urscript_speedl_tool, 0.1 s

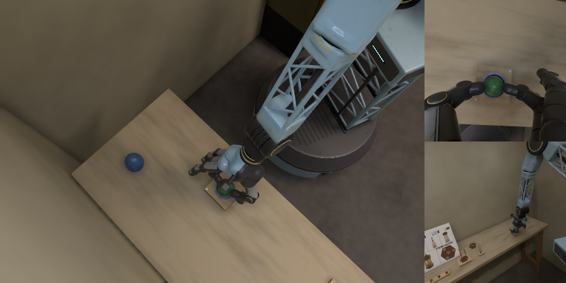R 32 1010 188, -33 91 -26, -75 -8 66, 34, tips 0 -32 159, 30 94 176, 0 25 161, -30 94 176. Camera 1909, 0 95 30, 100 0 0

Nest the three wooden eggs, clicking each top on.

speedl(in_tool([0.006, 0.000, -0.011, 0.00, 0.00, 0.00]), a=5)
rq_move(193)
set_thumb([0.000, 0.000, 0.000])
set_index([0.000, 0.019, -0.009])
set_middle([0.000, 0.000, 0.000])
set_ring([0.000, 0.019, -0.009])
